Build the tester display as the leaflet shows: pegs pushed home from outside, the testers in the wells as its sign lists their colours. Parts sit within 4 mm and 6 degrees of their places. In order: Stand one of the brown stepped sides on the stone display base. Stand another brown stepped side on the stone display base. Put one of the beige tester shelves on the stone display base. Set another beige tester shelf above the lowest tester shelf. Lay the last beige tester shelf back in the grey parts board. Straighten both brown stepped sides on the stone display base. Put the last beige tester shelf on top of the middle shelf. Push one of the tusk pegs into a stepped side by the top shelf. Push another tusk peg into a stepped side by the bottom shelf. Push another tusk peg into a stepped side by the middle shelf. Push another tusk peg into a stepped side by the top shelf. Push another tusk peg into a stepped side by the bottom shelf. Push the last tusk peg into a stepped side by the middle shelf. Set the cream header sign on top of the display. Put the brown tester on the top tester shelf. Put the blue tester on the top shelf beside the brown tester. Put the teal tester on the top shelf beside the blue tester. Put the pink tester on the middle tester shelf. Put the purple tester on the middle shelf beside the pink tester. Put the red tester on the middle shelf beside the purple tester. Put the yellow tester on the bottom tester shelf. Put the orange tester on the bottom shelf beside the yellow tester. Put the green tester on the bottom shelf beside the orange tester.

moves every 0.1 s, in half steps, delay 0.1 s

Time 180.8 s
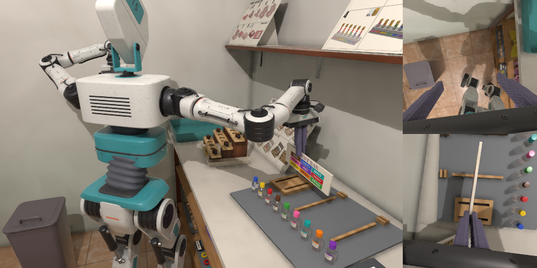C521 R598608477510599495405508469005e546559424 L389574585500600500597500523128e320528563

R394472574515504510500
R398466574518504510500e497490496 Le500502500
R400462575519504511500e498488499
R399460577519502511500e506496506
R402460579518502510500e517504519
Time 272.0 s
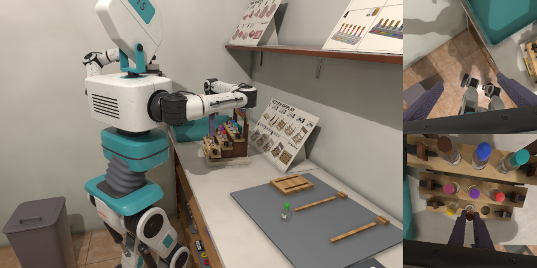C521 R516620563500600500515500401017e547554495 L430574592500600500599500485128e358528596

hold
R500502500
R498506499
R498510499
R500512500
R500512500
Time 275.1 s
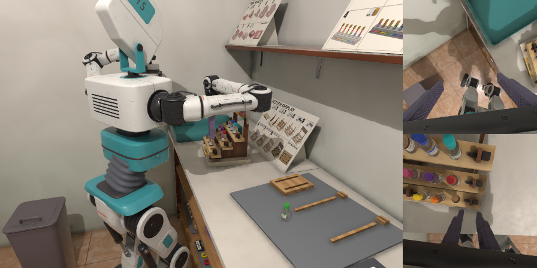C521 R515613534501600501514501401030e556551474 L429574592500600500599500485128e357528596

R539506396
R548510399
R554512402
R557514404
R556514405
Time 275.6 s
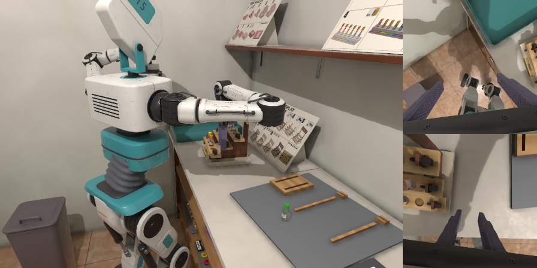C521 R528615506500600501514501401040e558553441 L430574592500600500599500485128e357528596

R556514405
R557512404498502499500
R555512403
R554512404
R556514405e430500419
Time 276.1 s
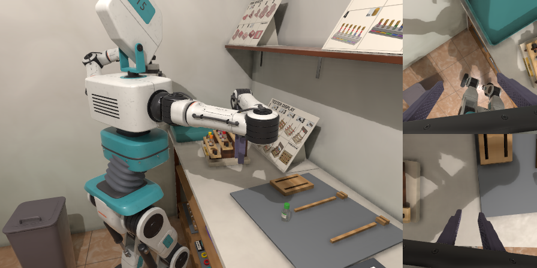C521 R543618480500600501513501401040e544554407 L430574592500600500599500485128e357528596

R556514405e432502433
R556512405e433502443
R556512405e438500455
R556512405e445498463
R556512405498502499500e454498472
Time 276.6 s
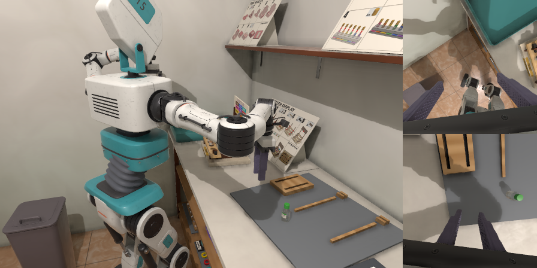C521 R557622457500600501513501401040e524554389 L429574592500600500599500485128e357528596

R556512405e463498480
R556514405e468500483
R548512417
R537508436
R523504462
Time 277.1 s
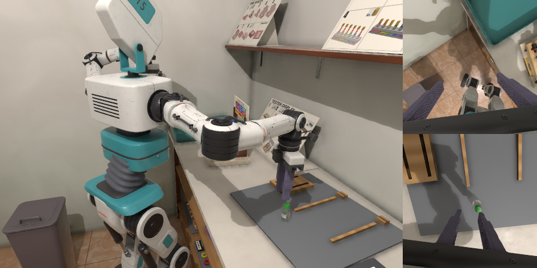C521 R572625431499600501513501401040e514553383 L430574592500600500599500485128e357528596

hold
hold
hold
hold
R502518501500500500494
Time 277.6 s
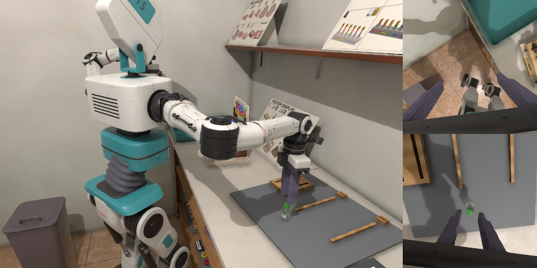C521 R575626427500600500513500401040e514553383 L429574592500600500599500485128e357528596

R502534501
R500538500
R501534498e503508499
R501522498
hold
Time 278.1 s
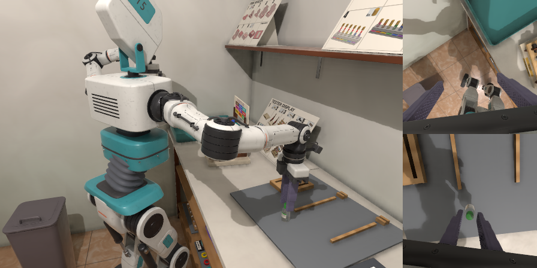C521 R575633426500600500513500401034e515553384 L430574592500600500599500485128e357528596

hold
R499500502500500500466
hold
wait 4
R500498500
R500482500
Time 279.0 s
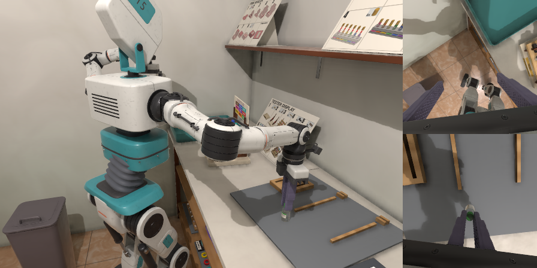C521 R575634427500600500513500401016e515554384 L429574592500600500599500485128e357528596

R497466505
R484458534
R470456568
R461460588e527506513
R457464595
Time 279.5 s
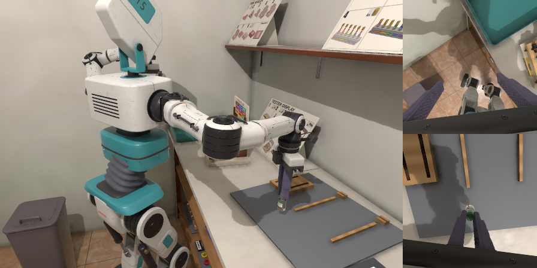C521 R571625434500600500512500401016e516553384 L429574592500600500599500485128e357528596

R457466595
R455468596
R455468596502498501500
R455466596
R456466597
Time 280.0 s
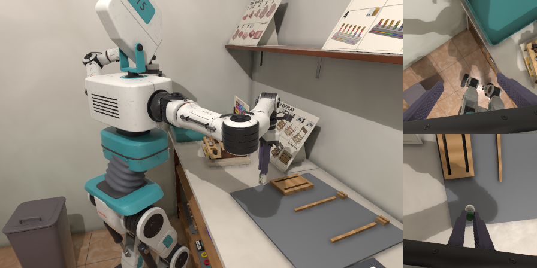C521 R559616460501600500513500401016e529553392 L430574592500600500599500485128e358528596

R456468597
R456468597
R456466597
R457466595
R457466595e549486606
